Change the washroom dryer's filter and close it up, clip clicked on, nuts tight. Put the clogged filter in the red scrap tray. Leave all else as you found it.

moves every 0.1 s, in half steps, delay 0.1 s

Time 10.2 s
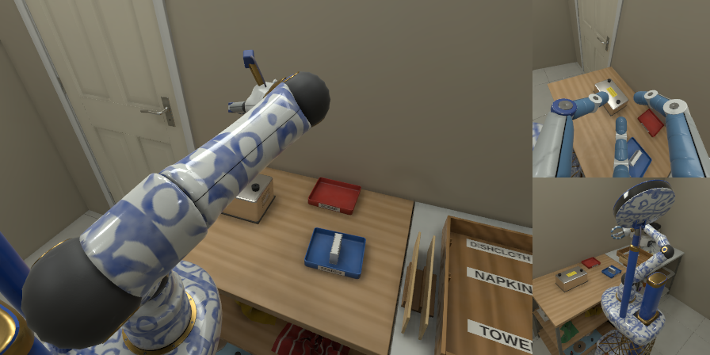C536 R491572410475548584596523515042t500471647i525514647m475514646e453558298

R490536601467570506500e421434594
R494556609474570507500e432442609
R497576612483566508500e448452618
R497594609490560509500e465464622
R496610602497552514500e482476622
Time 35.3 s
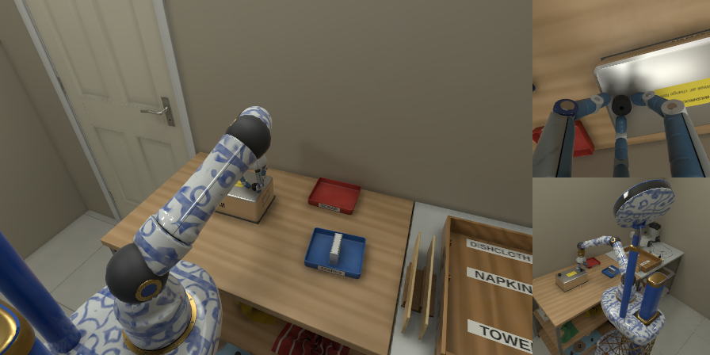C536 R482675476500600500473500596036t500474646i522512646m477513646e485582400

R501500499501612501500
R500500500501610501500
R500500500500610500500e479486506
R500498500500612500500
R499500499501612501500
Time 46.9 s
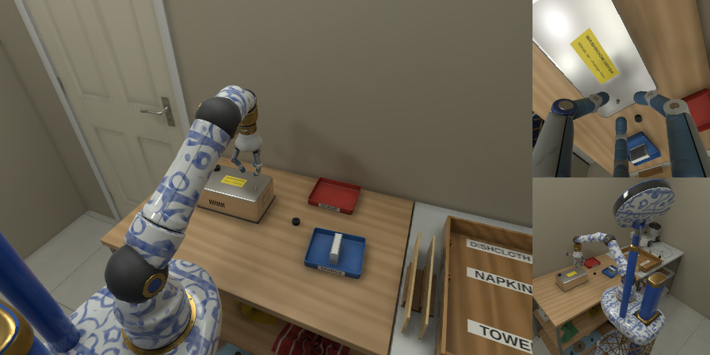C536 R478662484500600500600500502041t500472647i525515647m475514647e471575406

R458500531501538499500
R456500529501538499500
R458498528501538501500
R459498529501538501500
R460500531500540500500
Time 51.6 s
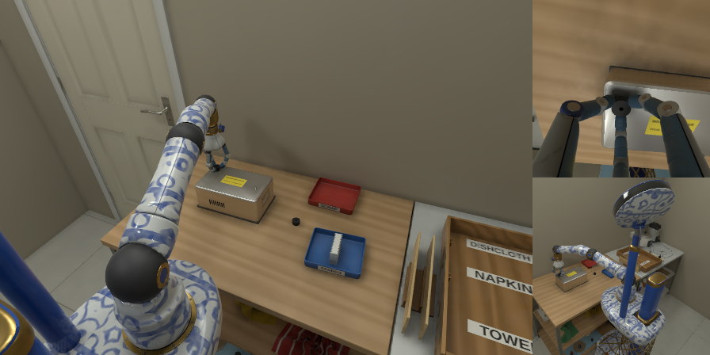C536 R443676510500600500574500433024t500481646i516510646m481510646e444600429

R501498499500394500500t500508496i490493495m512494494
R501498499500394500500t500509496m513494494
R501498499500392500500e514506501
R501498499501394499500
R503498500501394499500
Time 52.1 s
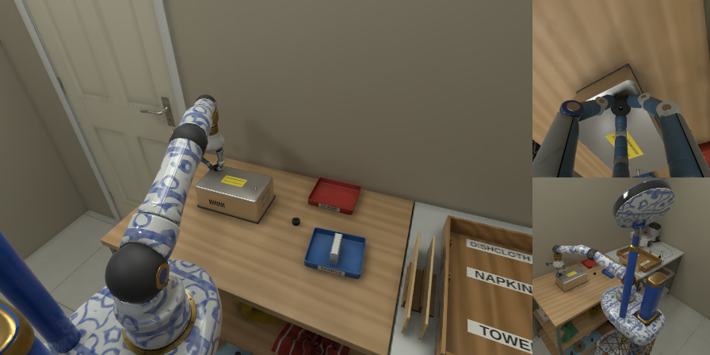C536 R443676510500600500597500522023t500481646i517509646m482510646e446601429

R503498500500394500500
R503498500500394500500
R503498500500394500500
R503498500501392499500
R503498500501392499500
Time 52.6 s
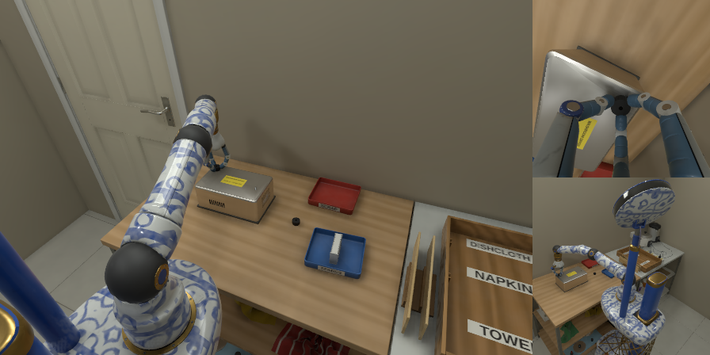C536 R443675510500600500537500593023t500480646i517508646m483510646e448602429

R503498500501394499500i488495494m510495495
R503498500499394499500e507516502
R503498500499394499500
R504498502500394500500
R501498501501392499500
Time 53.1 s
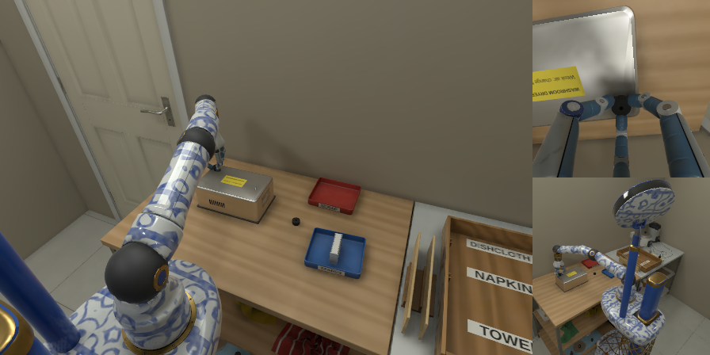C536 R443675509500600499444500583023t500481646i518509646m483510646e450604429

R501498501501392499500
R501498501501394499500
R501498501500394500500
R501498501500394500500i487494494m510493495
R501498501501394499500
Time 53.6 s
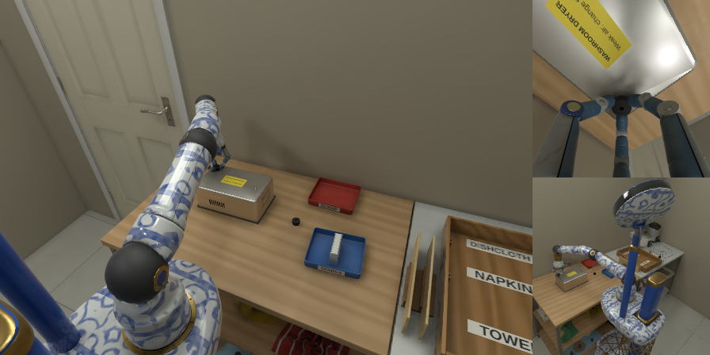C536 R443675509500600500400500501023t500481646i517510646m483511646e451605429

R501498501501394499500
R501498501500394500500
R501500501500394500500e506510500
R500500500500408500500t500504498i494496497m506496497
R500498500501436499500t500499500i501500500m501500500
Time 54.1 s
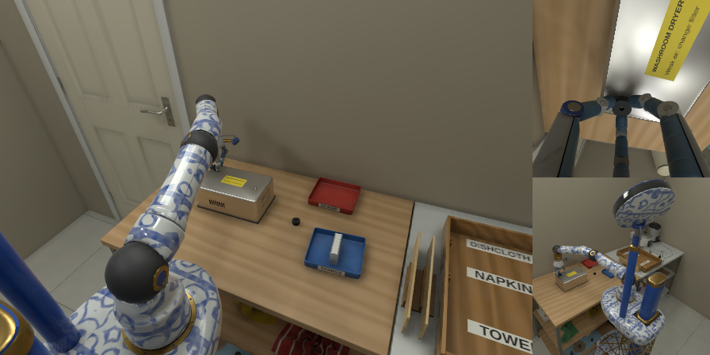C536 R443675510500600500442500418023t500482646i516511646m482511646e452606429

R500498500501462499500m500501500
R500498500500484500500t500499500i502501500m499501500
Rt500498500i502501500m499501500
Rt500497500i503501500m499502500
Rm498502500
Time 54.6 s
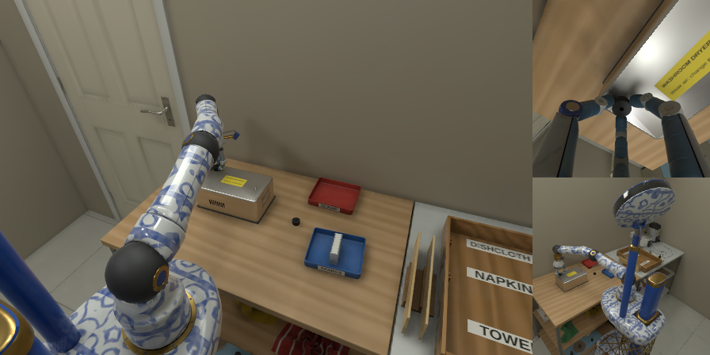C536 R443675510500600500472500404028t500480646i518512646m480512646e452606429

Rt500498500m499501500
R500500500500524500500t500498500i502500500
R500500500500568500500t500498500
R500500500501600501500t500498500m499500500
R500500500501610501500t500498501
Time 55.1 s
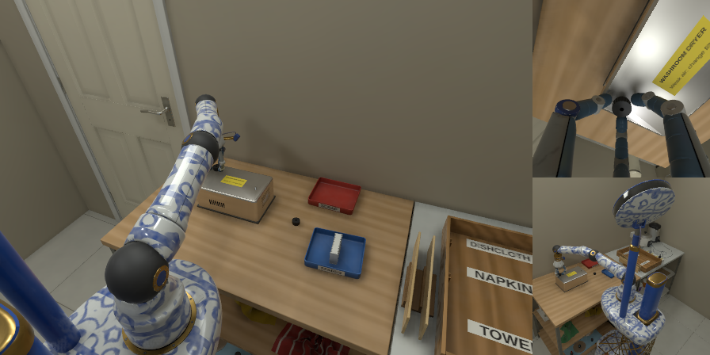C536 R443675510500600500451500413034t500476646i521512646m478513647e452606429

R499500499500612500500e500500500
R499498499499612501500
R500498500499610501500
R500498500500612500500
R499500499500612500500
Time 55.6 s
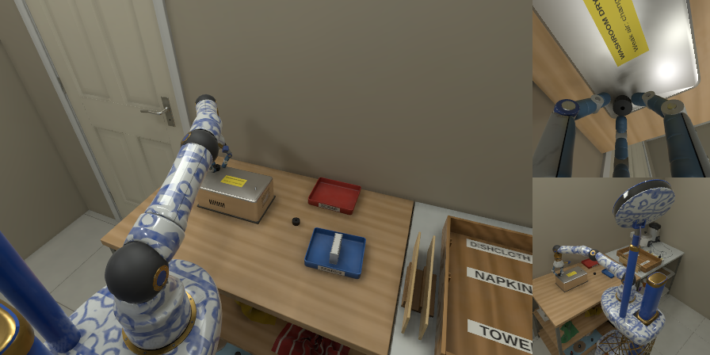C536 R443675510500600500400500495036t500474647i522512646m477513647e452605429

R501500499500612500500
R500500500500610503500
R500500500500610503500
R500498500500612500500
R500498500500612500500
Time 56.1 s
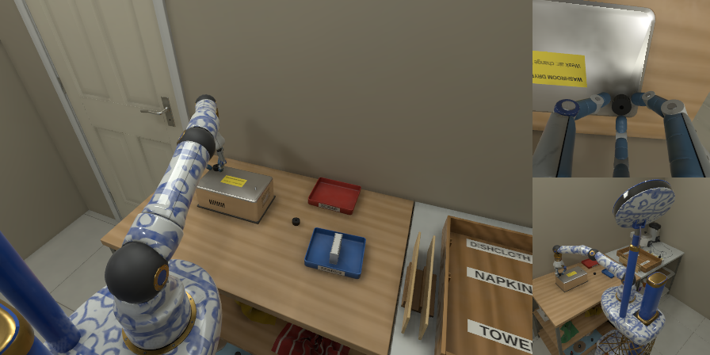C536 R443675510500600500443500582036t500474647i522512646m477513647e450603429

R500498500500612500500e497498500
R500500500499612501500
R500500500499612501500
R500500500500612500500
R501498499500612500500
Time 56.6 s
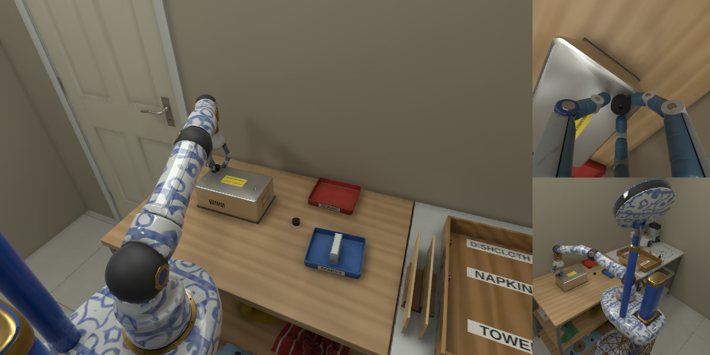C536 R443675510500600499540501592036t500474647i522512646m477513647e448603429

R501500499501610501500
R500500500501612501500
R499498499500612500500
R499498501500612500500e494500500
R500500500500612500500
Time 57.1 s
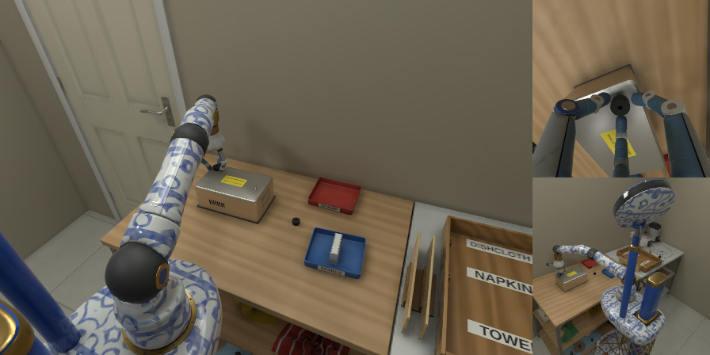C536 R443675510500600500599500514036t500474647i522512646m477513647e446600429

R501500499500612500500
R500498500500610500500
R497500500500612500500t500506500i497498501m504497500
R500500500500610500500
R500498500500586500500t500506500i496498500m504497500
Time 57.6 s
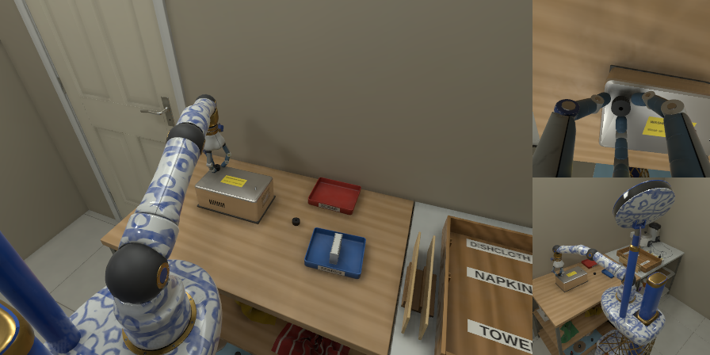C536 R443675510500600500564500423034t500475647i522512646m478513647e444600429

R500498500500544500500t500502499m502499499
Rt500506498i493496497m507496497
Rt500509496i488494494m512493494
R500498500500500500500t500507497i491495496m510494496
hold
hold
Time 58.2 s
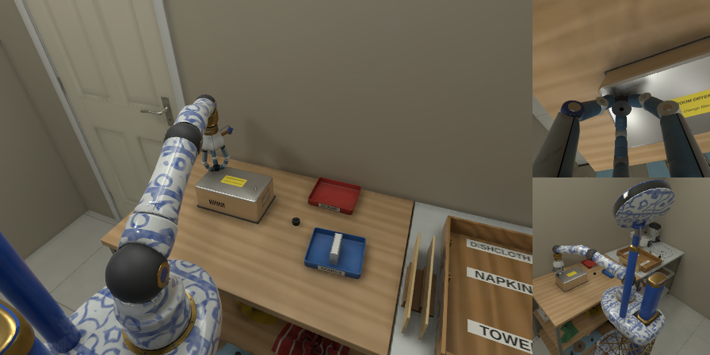C536 R443675510501600500529500404024t500481646i518510646m481510646e443600429

hold
R501498499
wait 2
R501496499500456500500
R501496499500412500500
R501498499500392500500t500507497i491496496m511495495
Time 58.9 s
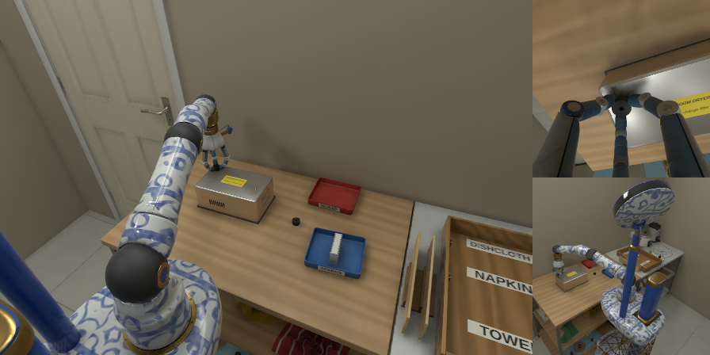C536 R443675510500600500539500408024t500481646i517509646m481510646e443600429

R501498499500390500500t500508496i490496495m513495494e516504499
R501496499500390500500t500510496i489495495m514495494
R503496500500392500500t500510495m514494493
R501498499501392499500
R501498499501390499500
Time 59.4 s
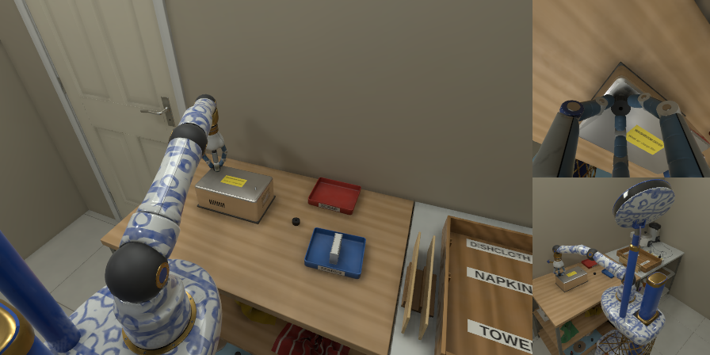C536 R443675510500600499598500482024t500480646i517509646m481509646e446601429

R503496500500390500500t500510496
R503496500500392500500
R503496500500392500500
R503496500500390500500
R503496500500390500500e513510499
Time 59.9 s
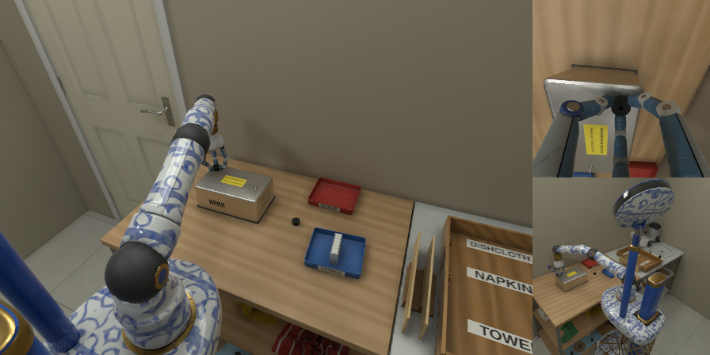C536 R443675510500600500569500572024t500480646i517509646m482509646e447601429

R503498500501392499500
R504498502501392499500
R504496502500390500500
R504496502500390500500
R504498502501392499500i488494494m513496494
